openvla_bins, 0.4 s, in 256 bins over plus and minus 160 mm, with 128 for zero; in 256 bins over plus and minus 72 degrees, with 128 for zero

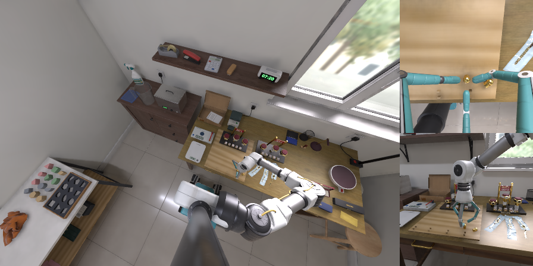R 338 341 1205, 0 43 90, 60 72 -34, 30, tips 0 -21 168, 18 11 168, -19 11 168. Base. Camera 1260, -1 -43 -90

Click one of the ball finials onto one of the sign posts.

129 131 135 128 128 128 43 128 128 128 128 128 128 128 128 128 128 128 128
